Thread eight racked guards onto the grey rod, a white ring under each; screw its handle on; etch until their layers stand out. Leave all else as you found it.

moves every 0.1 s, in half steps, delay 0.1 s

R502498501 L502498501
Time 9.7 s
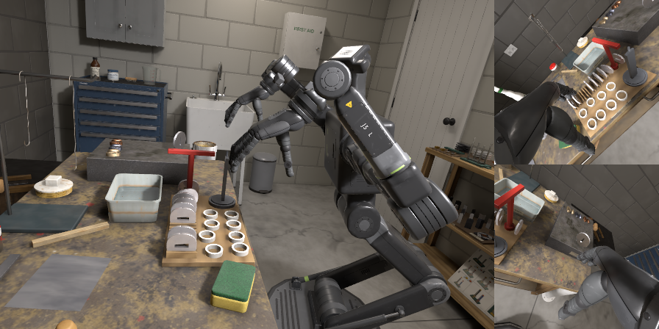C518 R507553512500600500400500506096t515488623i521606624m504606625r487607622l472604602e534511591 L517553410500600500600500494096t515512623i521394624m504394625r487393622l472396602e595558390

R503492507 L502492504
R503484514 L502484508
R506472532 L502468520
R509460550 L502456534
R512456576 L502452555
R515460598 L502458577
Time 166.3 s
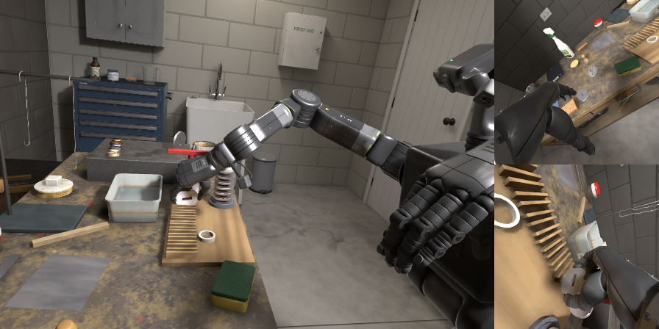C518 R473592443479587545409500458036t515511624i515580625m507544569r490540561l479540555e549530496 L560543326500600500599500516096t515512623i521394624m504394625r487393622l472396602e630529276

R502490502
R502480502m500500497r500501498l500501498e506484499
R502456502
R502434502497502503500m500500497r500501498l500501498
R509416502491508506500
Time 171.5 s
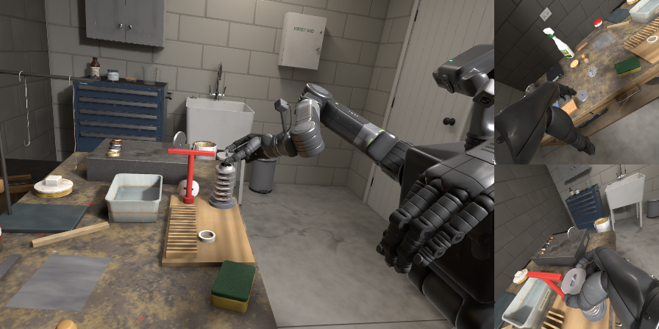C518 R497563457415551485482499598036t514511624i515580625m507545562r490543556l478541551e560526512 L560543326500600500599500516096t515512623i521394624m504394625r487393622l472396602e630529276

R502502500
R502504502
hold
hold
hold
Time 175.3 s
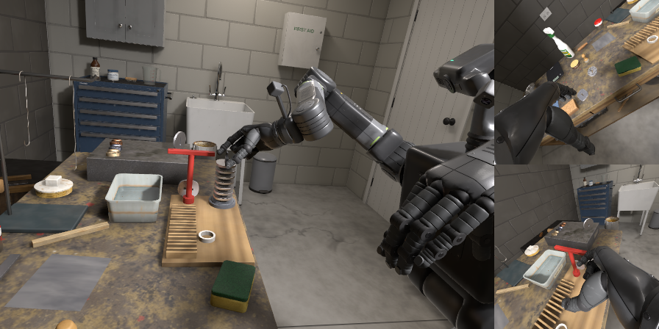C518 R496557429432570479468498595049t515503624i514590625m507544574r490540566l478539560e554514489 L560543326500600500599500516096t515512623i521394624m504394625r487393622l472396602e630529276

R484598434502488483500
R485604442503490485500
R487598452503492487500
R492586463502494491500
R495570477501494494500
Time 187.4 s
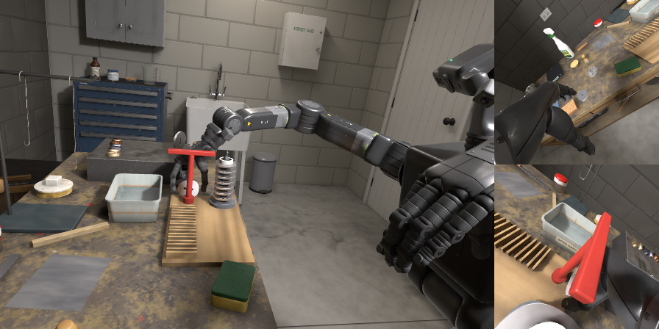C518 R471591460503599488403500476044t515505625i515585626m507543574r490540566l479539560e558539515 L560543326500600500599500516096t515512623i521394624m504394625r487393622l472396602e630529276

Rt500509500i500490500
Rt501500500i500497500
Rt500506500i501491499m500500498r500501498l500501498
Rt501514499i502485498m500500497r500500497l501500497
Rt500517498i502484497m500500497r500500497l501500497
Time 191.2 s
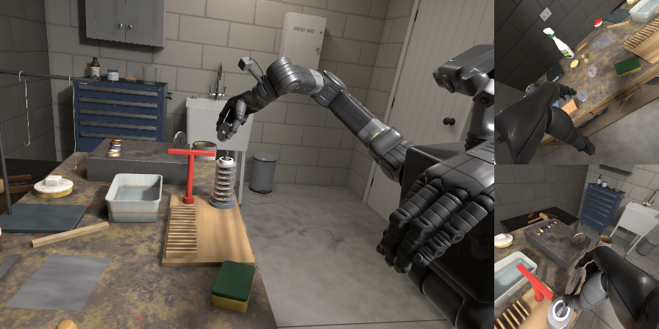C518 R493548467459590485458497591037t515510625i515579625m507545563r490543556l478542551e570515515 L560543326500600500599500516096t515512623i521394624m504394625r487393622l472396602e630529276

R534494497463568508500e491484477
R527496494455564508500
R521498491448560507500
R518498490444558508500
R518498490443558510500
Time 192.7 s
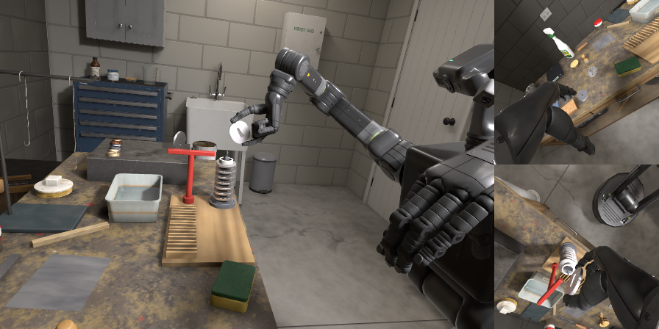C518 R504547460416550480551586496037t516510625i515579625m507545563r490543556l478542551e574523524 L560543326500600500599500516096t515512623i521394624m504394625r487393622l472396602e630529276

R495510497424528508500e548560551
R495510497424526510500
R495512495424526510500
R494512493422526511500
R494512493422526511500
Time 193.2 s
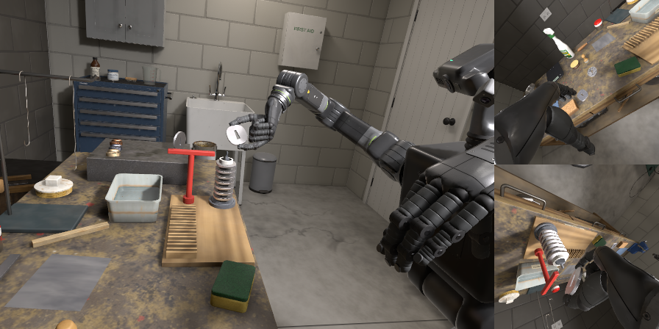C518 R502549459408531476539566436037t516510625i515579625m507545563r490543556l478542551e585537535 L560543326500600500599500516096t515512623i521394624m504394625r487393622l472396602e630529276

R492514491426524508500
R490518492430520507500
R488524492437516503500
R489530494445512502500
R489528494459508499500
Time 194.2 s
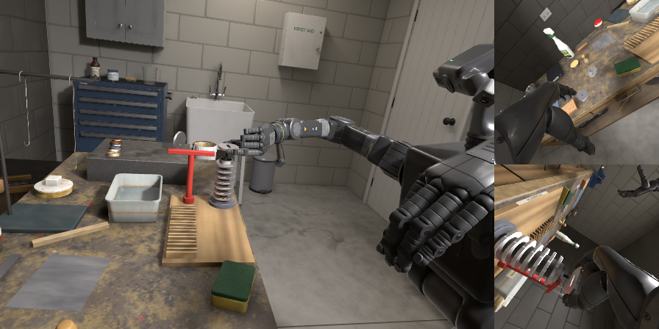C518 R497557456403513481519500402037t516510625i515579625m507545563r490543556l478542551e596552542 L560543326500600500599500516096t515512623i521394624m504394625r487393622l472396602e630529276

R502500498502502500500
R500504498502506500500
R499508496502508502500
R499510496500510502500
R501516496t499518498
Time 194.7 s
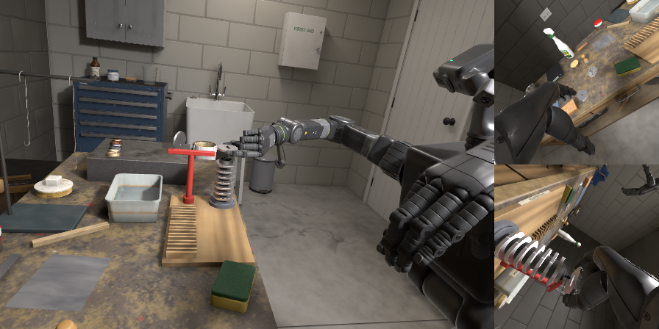C518 R497558456402512485515502401037t516510625i515579625m507545563r490543556l478542551e595552541 L560543326500600500599500516096t515512623i521394624m504394625r487393622l472396602e630529276

R502520498500504500500
R500520500
R500516500
R500510500
R502506500
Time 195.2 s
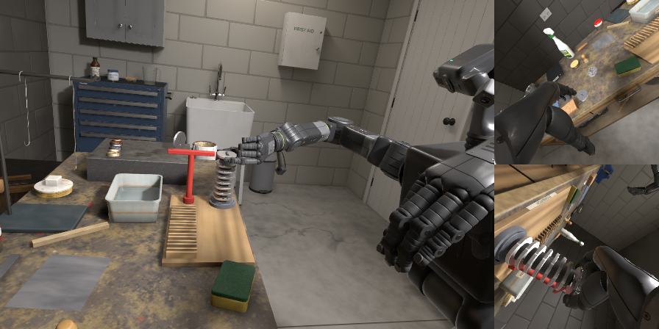C518 R497563456402512488513501401037t515510625i515579625m507545563r490543556l478542551e595553541 L560543326500600500599500516096t515512623i521394624m504394625r487393622l472396602e630529276

hold
R503500497
R502500498
R502502498
hold
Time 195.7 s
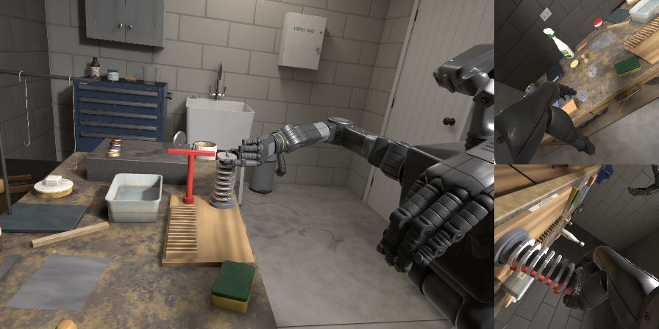C518 R497564456402512488513502401037t515510625i515579625m507545563r490543556l478542551e595553541 L560543326500600500599500516096t515512623i521394624m504394625r487393622l472396602e630529276

hold
hold
Rt501511499i501489499
Rt500502500i500498500
Rt500499500i500501500
Rt500499500i500502500
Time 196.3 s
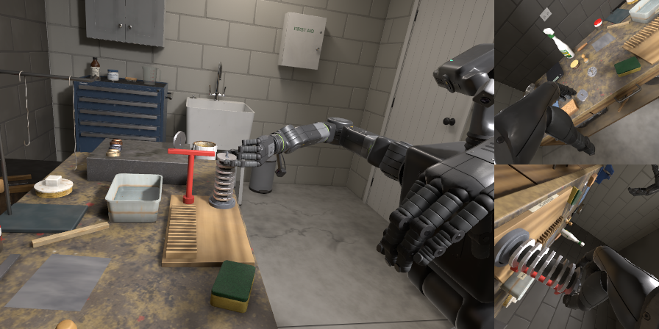C518 R497564456402512488513501401038t516509624i516579625m507545563r490543556l478542551e595553541 L560543326500600500599500516096t515512623i521394624m504394625r487393622l472396602e630529276

Rt500498500i500502500
Rt500498500i500502500
Rt499493500i500509500m500499503r500499502l500499502
Rt500489500i500514500m500498507r500498504
Rt500487500i500515500m500498507r500498507l501498505
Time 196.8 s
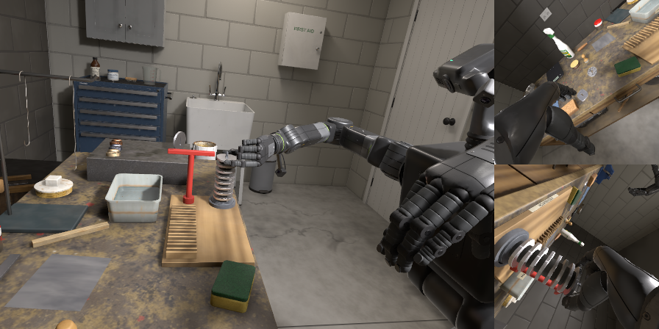C518 R497564456402512487513502401045t516505625i515584626m507545563r490543557l478542552e595553541 L560543326500600500599500516096t515512623i521394624m504394625r487393622l472396602e630529276

Rt500492500i500510500m500499507l501499503
Rt500498500m500500505
Rr500500502l500500502
Rr500500502
hold
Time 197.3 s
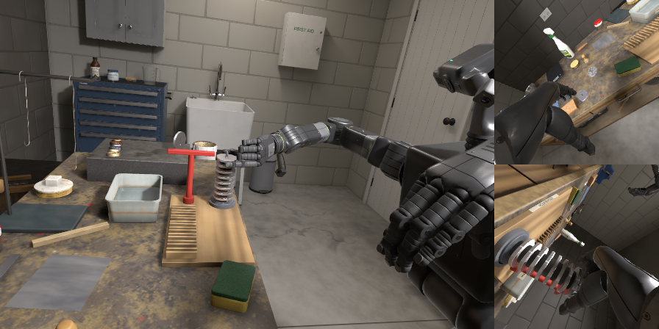C518 R497564456402512488513502401063t515494625i515600626m507543573r490541564l478540557e595553541 L560543326500600500599500516096t515512623i521394624m504394625r487393622l472396602e630529276

R500494502m500500501r500500502l501500502
R500486502
R500472500502502500500
R502456498510500500500l500499501e495478497 Le502500500
R500444492523496501500
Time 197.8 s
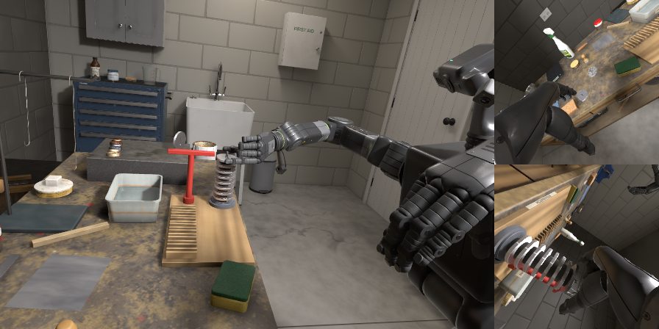C518 R497561456401513488512502401062t515494625i515600626m507543574r490541566l479540559e595553541 L560543326500600500599500516096t515512623i521394624m504394625r487393622l472396602e630529276

R499444488539492500500
R500458482554488496500
R499470476566482494500
R496482472574476490500
R496488470575474488500e436422452
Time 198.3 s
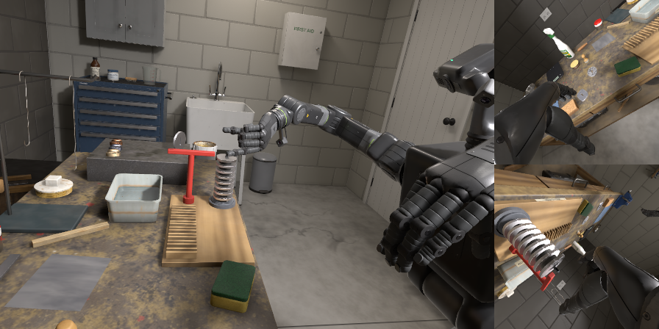C518 R497552452403519485522540411062t515494625i515600626m507543574r490541566l478539560e588543538 L560543326500600500599500516096t515512623i521394624m504394625r487393622l472396602e630529276

R495490468575474488500e436416442
R495490468573474486500e438412432
R493492469573476486500
R493490469575476486500
R493494469573474486500
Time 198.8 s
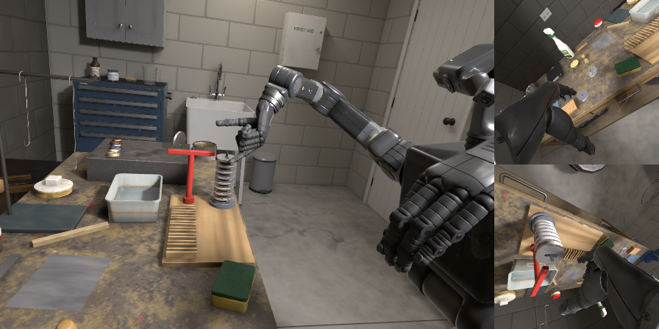C518 R496551445409537481541577452062t515494625i515600626m507543574r490541566l478539560e574524524 L560543326500600500599500516096t515512623i521394624m504394625r487393622l472396602e630529276

R493494469573470486500
R491498469569468487500
R490500472565462488500
R486504472559454489500e467470415
R484508475557448488500e473478424
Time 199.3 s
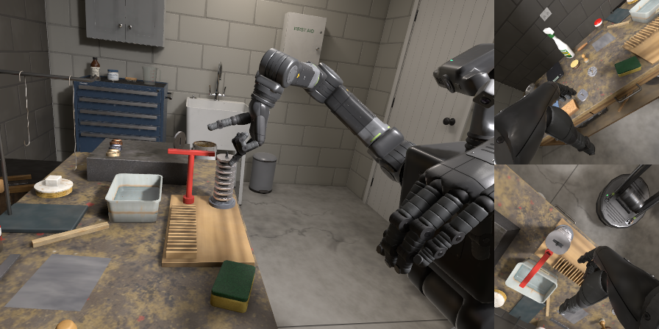C518 R493551437419557485554582520062t515494625i515600626m507543574r490541566l478539560e562510500 L560543326500600500599500516096t515512623i521394624m504394625r487393622l472396602e630529276

R482508475554446486500
R482510475554446486500
R482510475552446487500
R482510473552444487500
R482508473554444486500
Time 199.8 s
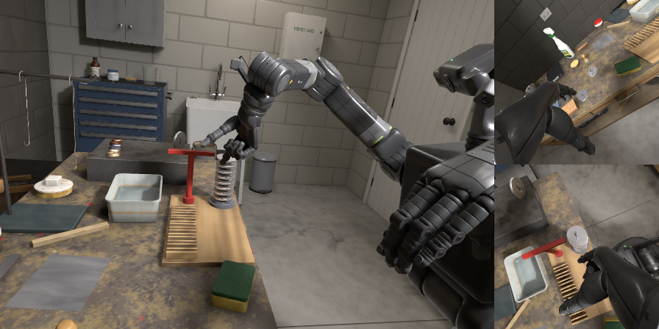C518 R490554430434573481539555574062t515494625i515600626m507543574r490541566l478539560e556507483 L560543326500600500599500516096t515512623i521394624m504394625r487393622l472396602e630529276

R482510473554444486500
R484510475554444484500
R489508476549446481500
R502500481542454477500
R522488489533462464500
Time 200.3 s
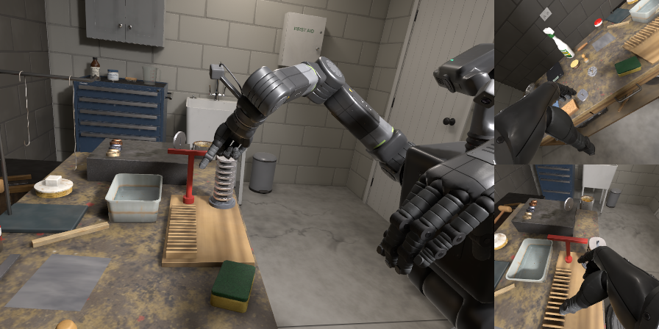C518 R486557423452587490501513599062t515494625i515600626m507543574r490541566l478539560e553507468 L560543326500600500599500516096t515512623i521394624m504394625r487393622l472396602e630529276

R541478501524474452500
R557470510514486442500
R560470514508496443500e506494480
R548476512503500456500e508490482
R531484510502500473500e511486483
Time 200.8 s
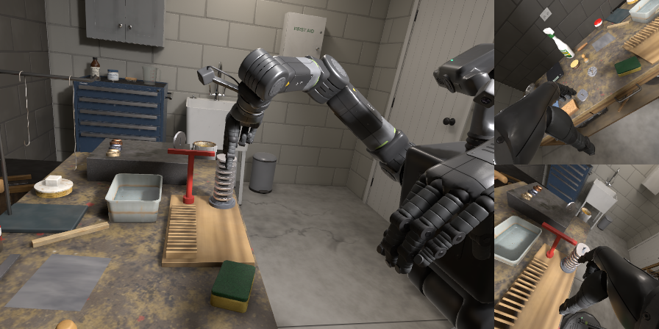C518 R499553425492600499487500599062t515494625i515600626m507543574r490541566l478539560e554506462 L560543326500600500599500516096t515512623i521394624m504394625r487393622l472396602e630529276

hold
hold
hold
hold
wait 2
R503498503
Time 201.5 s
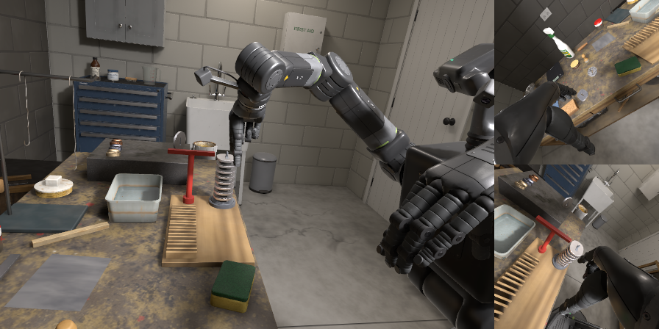C518 R501551425500600500487500599062t515494625i515600626m507543574r490541566l478539560e555504460 L560543326500600500599500516096t515512623i521394624m504394625r487393622l472396602e630529276

R503498505
hold
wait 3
Rt500499500i500501500m499500503
Rt500498499i503503499m499502517
Rt500496499i506505499m498522540
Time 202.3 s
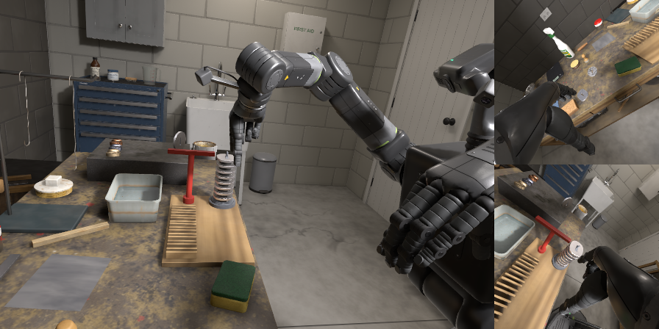C518 R501551426500600500487500599063t515494625i515600626m507543574r490541566l478539560e555504461 L560543326500600500599500516096t515512623i521394624m504394625r487393622l472396602e630529276

Rt500495499i507506499m499545545
Ri506506498m501554532
Ri503503499
Rm501524501
Rt500499500
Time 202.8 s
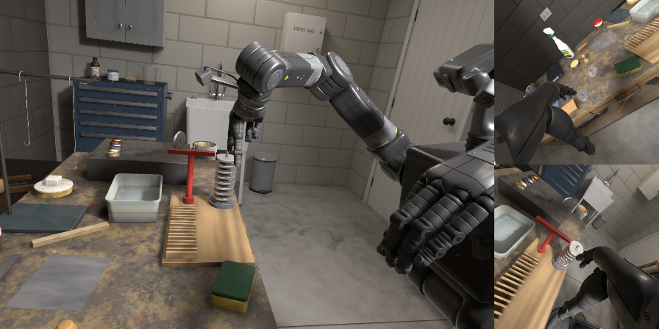C518 R501551426500600500487500599096t515489623i523603625m506595626r490541566l478539560e555504461 L560543326500600500599500516096t515512623i521394624m504394625r487393622l472396602e630529276

Rm500506499
hold
B501499500
B505493501
B513482502
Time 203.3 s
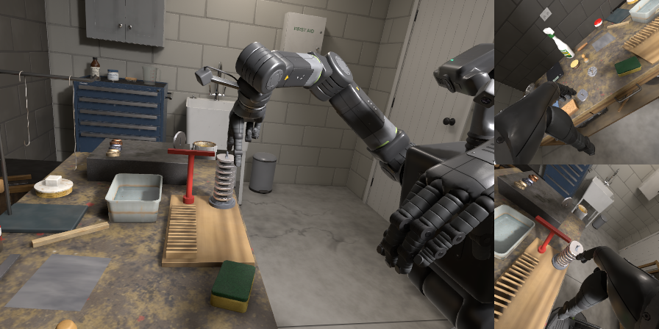C518 R501551426500600500487500599096t515488623i524604625m506606625r490541566l478539560e555504461 L560543326500600500599500516096t515512623i521394624m504394625r487393622l472396602e630529276

B522469504
B529459505
B534453506
B535452506
B533453505
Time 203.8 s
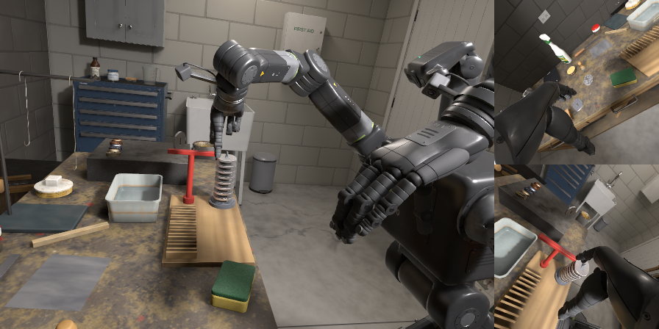C518 R487552439500600500486500599096t515488623i524604625m506606625r490541566l478539560e541504474 L547543340500600500599500517096t515512623i521394624m504394625r487393622l472396602e618528290

B528460505
B521471503
B512484502
hold
hold
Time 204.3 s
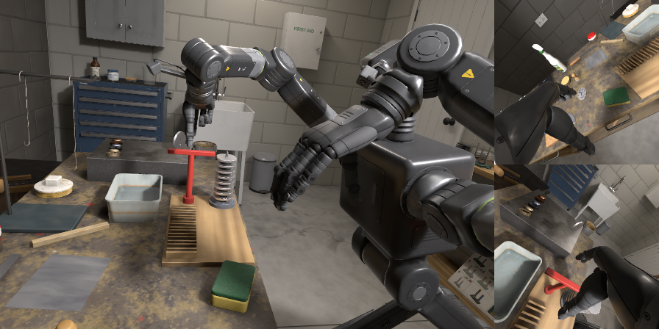C518 R471552452500600500484500599096t515488623i524604625m506606625r490541566l478539560e524504488 L532543354500600500598500518096t515512623i521394624m504394625r487393622l472396602e604529305

hold
hold
hold
hold
hold
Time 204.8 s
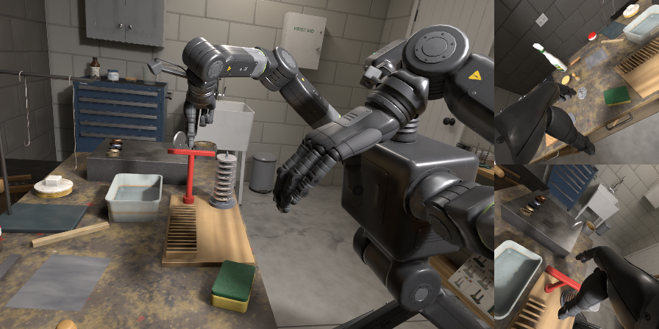C518 R472551451500600500484500599096t515488623i524604625m506606625r490541566l478539560e524504487 L533543353500600500598500518096t515512623i521394624m504394625r487393622l472396602e604529305

hold
hold
hold
hold
R503504507t500510501i500495500m500494500
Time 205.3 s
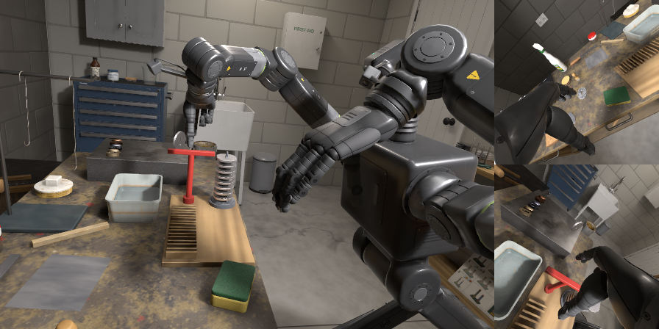C518 R472551451500600500484500599096t515488623i524604625m506606625r490541566l478539560e524504488 L533543353500600500598500518096t515512623i521394624m504394625r487393622l472396602e604529305

R504510509t500516501i500489500m500489500
R507520513t500515501i500490500m500488500
R507530513500502500500t500512500m500488500
R506536511t500513500i500493499m500488500
R503536507t500514500i500489500m500488500
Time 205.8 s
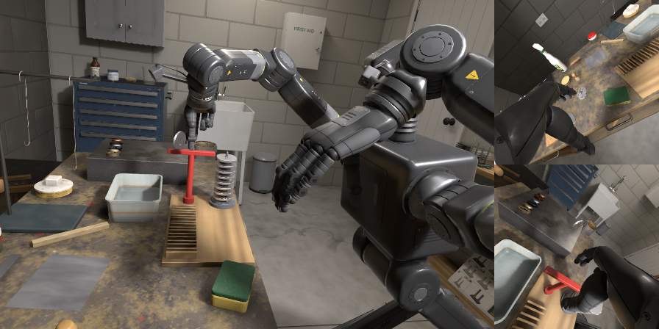C518 R472555453500600500484500599073t515504624i523592626m506593625r490541566l478539560e524505490 L533543353500600500598500518096t515512623i521394624m504394625r487393622l472396602e604529305

R503526504t500513500i500488500m500488500
R500516502t500510500i500488500m500488500
R502506502t500502500i500489500m500489500
Rt500501500i500495500m500495500
Rt500498500i500499500m501500500
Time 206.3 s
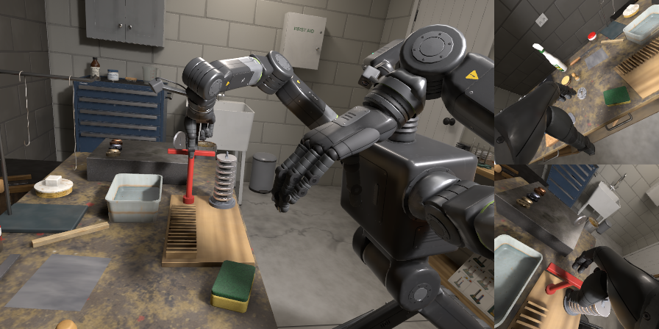C518 R472561453500600500485500599038t515521624i523575626m506574625r490541566l478539560e522507491 L533543353500600500598500518096t515512623i521394624m504394625r487393622l472396602e604529305

Rt500505499i500498499m500498499r500500499l501500499
Rt500501500i500498500m500498500l501500500
Rt500504500i500495500m500495500
R500498502t500503500
Rt500504500i500495500m500495500
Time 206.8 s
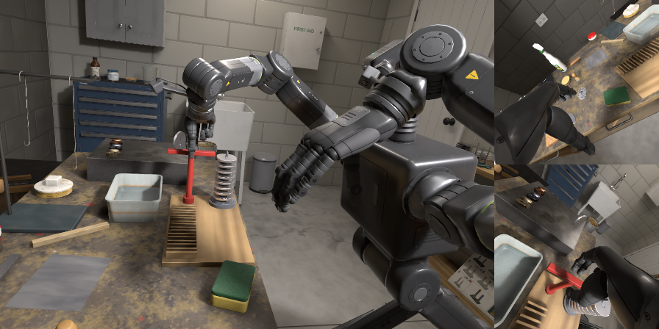C518 R472561453500600500485500599031t515523624i523570625m506569625r490541566l479539559e522507491 L533543353500600500598500518096t515512623i521394624m504394625r487393622l472396602e604529305

R500498502498500498500t500504500i500495500m500495500
Ri500495500m500495500
Rt499504500i500495500m500495500
Rt499504500i500495500m500495500
Rt500504500i500495500m500495500
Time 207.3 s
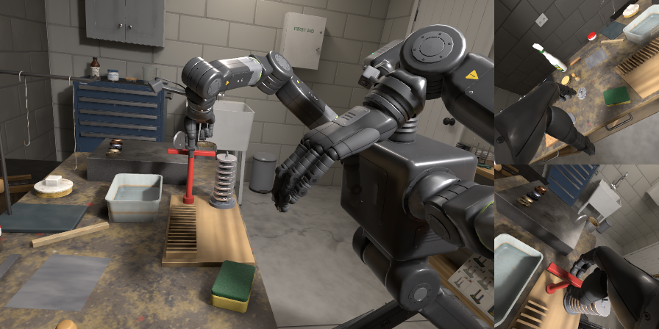C518 R472561453501600499485501599018t515529624i523563625m506562625r490541566l479539559e522507492 L533543353500600500598500518096t515512623i521394624m504394625r487393622l472396602e604529305

Rt500504500i500495500m500495500
Rt500504500i500495500m500495500
Rt500499500i500494500m500500499
Rt500505499i500498499m500498499
Rt501514496i499495498m499495498r500500498l500501498
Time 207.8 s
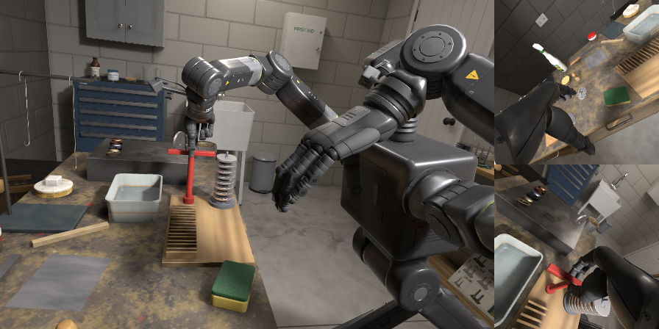C518 R472561453501600499485501599012t515530625i524556626m506558625r490541566l479539559e522507492 L533543353500600500598500518096t515512623i521394624m504394625r487393622l472396602e604529305

Rt502522492i498493496m499491496r500500497l500500497
Ri498492496m499490495
Rt503520493i498490496m500489495r500500497l501500498
R503494504i498489496r500500497l501501498
R503488504l501501498
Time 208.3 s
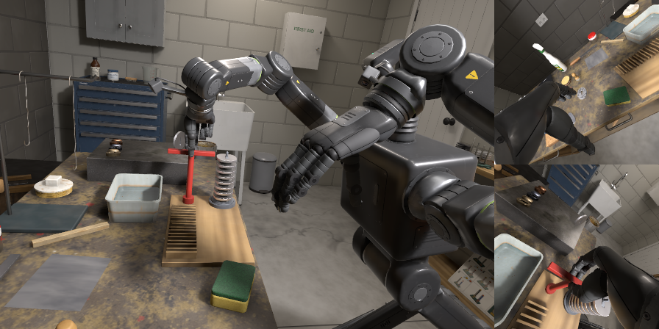C518 R472561453501600499485501599009t515533624i523557625m506557625r490541562l479539556e522507492 L533543353500600500598500518096t515512623i521394624m504394625r487393622l472396602e604529305

R503482504t501520493r500500497l500500498
R502474502l500500498
R502474502
R500476502r500501497l500501498
R500484502
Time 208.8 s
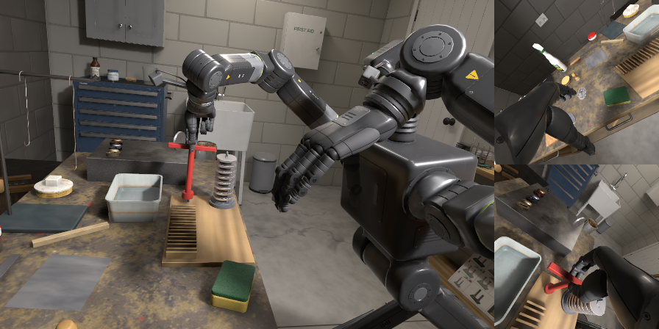C518 R472557453501600499485501599009t515533624i523557625m507557625r490540559l479540553e523506491 L533543353500600500598500518096t515512623i521394624m504394625r487393622l472396602e604529305

hold
R502496502
Rt502520493r500501499l500501499
hold
R503496504
R503488504500500502500e500496500 L505488503e513484502
R505474503e500488502 L505474503e526460507
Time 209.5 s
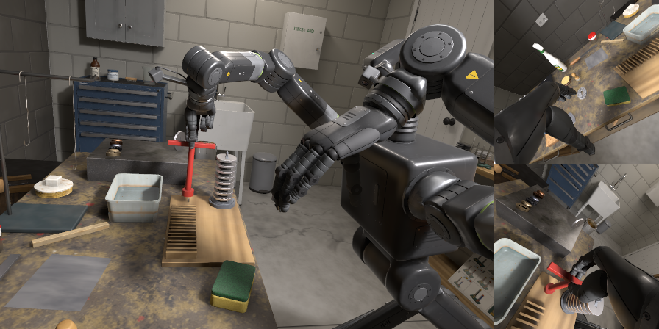C518 R472556453501600499485501599009t515533624i523557625m507557625r490542556l478542551e523505491 L533543353500600500598500518096t515512623i521394624m504394625r487393622l472396602e604529305

R505458503e504474499 L507458503500500502500e537434511
R505446505e509462494 L507448505e539422513
R505438503e512456490 L505440503e537414515
R502442502e512458490 L502442502e532418516
R500448500e510460490 L500448502e525426514
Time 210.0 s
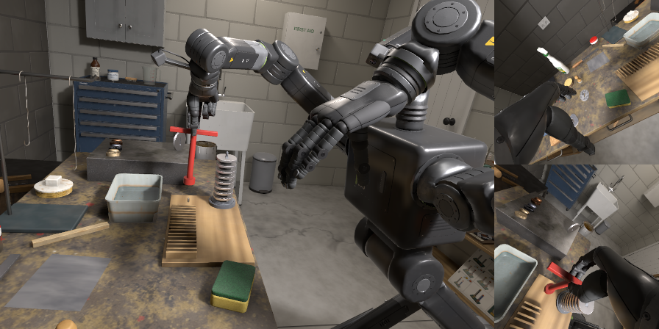C518 R473545454500600499485500599009t515533624i523557625m507557625r490542556l478542551e525498491 L534533353500600500598500518096t515512623i521394624m504394625r487393622l472396602e612514307

R500454502e509460492 L500452502e523430512
R500454502500500502500e509458494 L500452502e521430512
R501450504i499491497r500501500e509456492 L500448502e521428512
R500448502e509458492 L501448504e519428513
R500452502e507460493 L501452504e519432513
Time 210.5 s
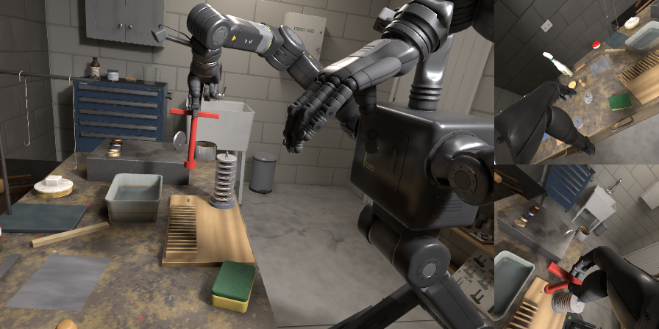C518 R473534453499600500485500599009t515533624i524557625m507557625r490542556l478542551e527488489 L534521353500600501598500518096t515512623i521394624m504394625r487393622l472396602e618496311

R500456502e507460493 L500456502e516434511
R501458504e505460493 L500456502e514436512
R500456502e505460493 L500454502e514434512
R500454502500500498500e504460491 L500452502e515430514
R500458502e503458493 L500456502e515430514
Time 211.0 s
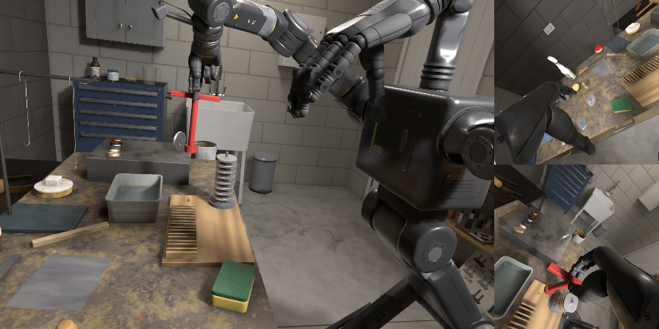C518 R472523453499600500485500599009t515533624i524557625m507557625r490543556l478542551e529479487 L533510353500600501598500518096t515512623i521394624m504394625r487393622l472396602e621480314

R500466502e501462496 L500466502e512436512
Re500478498 L501482504e510456510
hold
L500498502
hold
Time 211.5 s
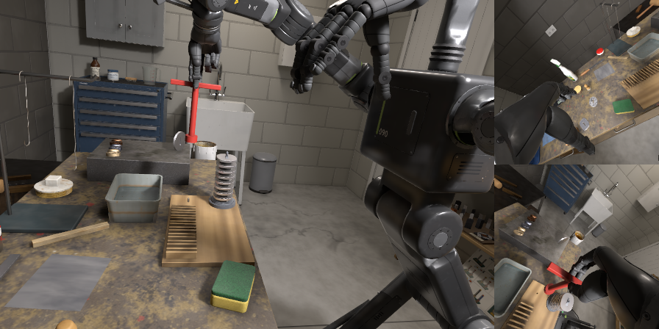C518 R472517453500600500485500599009t515533624i524557625m507557625r490543556l478542551e529472486 L533504353500600500598500518096t515512623i521394624m504394625r487393622l472396602e624467317

Rm498489494
hold
R505496503500498500500
R513498506500492500500
R528500507500484500500 L503496504500500498500
